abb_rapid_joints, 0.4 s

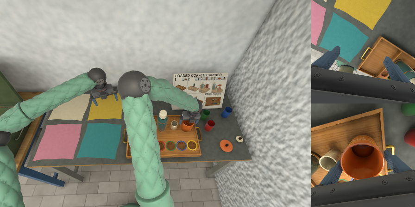R joints 134 0 127 119 -124 -44 -71, 529 -639 923, 0 0 -100, -31 -95 0, 100. L joints 105 13 -85 90 104 -98 78, 737 -146 1127, 0 0 -100, 0 -100 0, 110. Torso joints 573. Base. Camera 120 -213 1902, 53 -22 -82, -34 -94 3
T_ROB_R: MoveAbsJ [134.1,0.5,127.4,118.6,-124.2,-44.0,-70.8], vmax, fine, tool0;
T_ROB_R: g_MoveTo 100.4;
T_ROB_L: MoveAbsJ [105.1,13.4,-85.5,89.6,104.2,-97.8,77.8], vmax, fine, tool0;
T_ROB_L: g_MoveTo 110.0;
Set_torso [573.1];
Set_base [0.0,0.0,0.0];

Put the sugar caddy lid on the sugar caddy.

T_ROB_R: MoveAbsJ [135.8,-2.0,124.6,118.2,-126.7,-48.0,-69.1], vmax, fine, tool0;
Set_base [0.0,0.1,0.0];
